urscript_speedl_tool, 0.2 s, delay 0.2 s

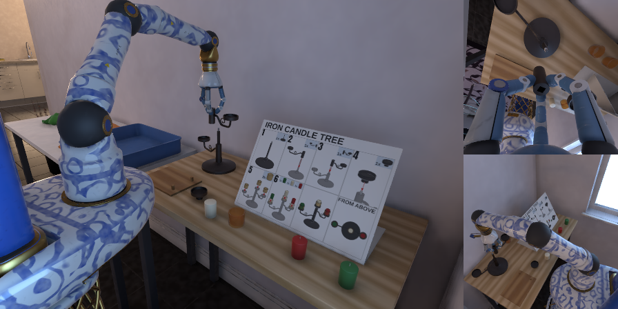R -76 254 1098, 3 100 -4, 74 -5 -67, 18, tips 0 -18 145, 15 9 146, -14 8 146. Base. Camera 511, 0 37 93, 100 -1 0

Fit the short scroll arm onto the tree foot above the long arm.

speedl(in_tool([0.053, -0.017, -0.009, 0.01, -0.03, 0.18]), a=5)
rq_move(223)
set_thumb([0.000, 0.000, 0.000])
set_index([0.000, 0.000, 0.000])
set_middle([0.000, 0.000, 0.000])
set_base([0.000, 0.000, 0.00])
